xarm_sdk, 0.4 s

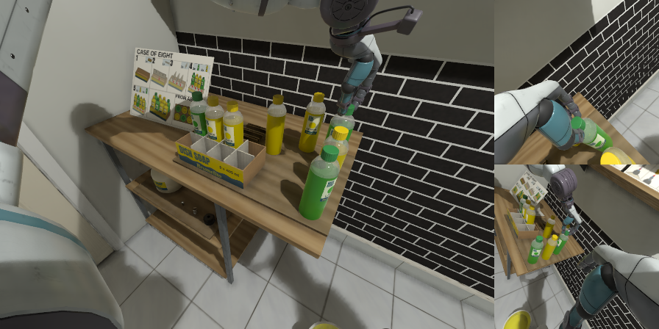R 577 -159 342, 0 0 -100, 77 64 0, 119, tips 21 -14 152, 30 130 154, 6 130 155. L 768 168 238, 1 1 -100, -100 9 0, 21, tips 21 -36 153, 30 -80 155, 5 -75 154. Base. Camera 245 54 450, 58 49 -65, 65 -76 0
right.set_servo_cartesian([576.9, -158.9, 342.5, -179.9, -0.1, 130.0])
right.set_gripper_position(850)
right.move_thumb(21.3, -13.6, 151.9)
right.move_index(29.9, 129.6, 153.6)
right.move_middle(5.8, 130.3, 154.5)
left.set_servo_cartesian([767.8, 168.0, 237.6, -179.8, 0.6, -95.4])
left.set_gripper_position(149)
left.move_thumb(21.0, -36.3, 153.0)
left.move_index(29.9, -80.3, 154.9)
left.move_middle(5.4, -74.8, 154.4)
base.move(0.0, 0.0, 0.0)

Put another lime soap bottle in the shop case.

right.set_servo_cartesian([576.2, -158.3, 342.7, -179.9, 0.0, 130.0])
right.move_thumb(21.2, -13.5, 151.9)
right.move_index(30.0, 129.5, 153.6)
right.move_middle(5.7, 130.2, 154.5)
left.set_servo_cartesian([720.0, 238.3, 284.1, -179.8, 0.6, -95.4])
left.set_gripper_position(42)
left.move_thumb(24.0, -59.3, 146.0)
left.move_index(29.0, -62.1, 148.9)
left.move_middle(6.3, -67.8, 151.4)
base.move(0.2, 0.0, 0.0)
